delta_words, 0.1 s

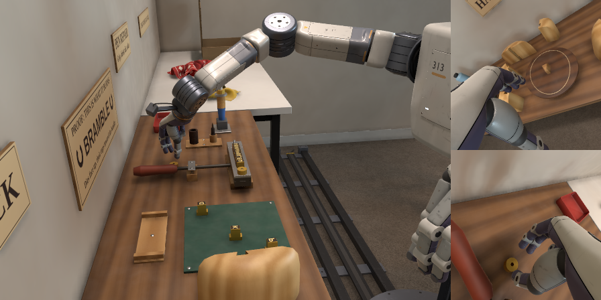R -170 488 1064, 0 100 0, -57 0 82, 35, tips 15 22 124, 24 72 125, 6 71 126, -10 41 66, -21 39 59. L 242 268 338, 0 100 0, 96 0 29, 96, tips 15 12 123, 21 -106 124, 4 -106 125, -13 -107 122, -28 -104 102. Base. Camera 539, -1 42 91, 100 3 0

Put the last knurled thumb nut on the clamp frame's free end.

R right 1 down 9 near 1 open 1t500500500i501500500m500500500r500500499l500500500 L right 0 B500500500
